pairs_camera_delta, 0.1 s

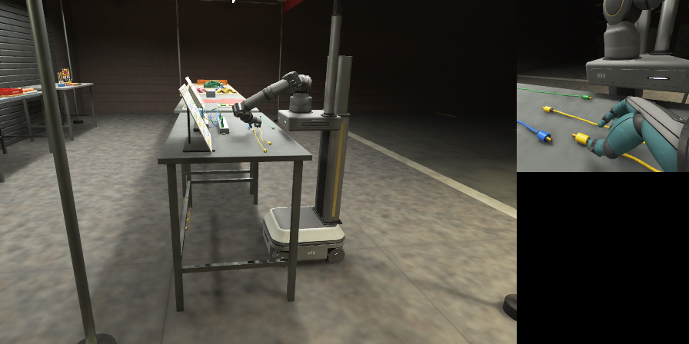R -23 -268 1964, -12 41 90, 99 -3 14, 14, tips 12 21 104, 13 58 106, 6 37 62. Base. Camera 1203, 2 -95 -31

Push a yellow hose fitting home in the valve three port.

position x=-3 y=+8 z=+24 rotation rx=-0.8 ry=+1.4 rz=+0.8 grip=+1 thumb thumb_x=+0 thumb_y=+0 thumb_z=+0 index index_x=+0 index_y=+0 index_z=+0 middle middle_x=+0 middle_y=+0 middle_z=+0 | base forward=+0 left=+0 turn_left=+0.0
